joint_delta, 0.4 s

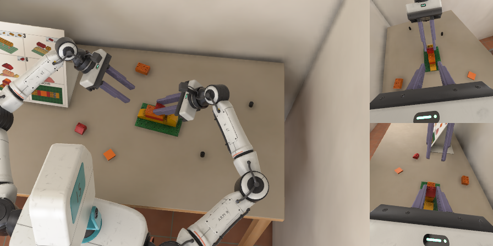R joints 88 37 -79 75 -57 71 -55, 561 -65 97, 1 73 -69, 100 -2 0, 30. L joints 90 31 -72 69 -61 80 -52, 564 46 138, -2 -70 -71, -100 2 0, 42. Torso joints 204. Base. Camera -165 -304 1520, 43 9 -90, 24 -97 2

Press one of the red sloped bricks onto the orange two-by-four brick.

R495502499504498495499470 B500500500
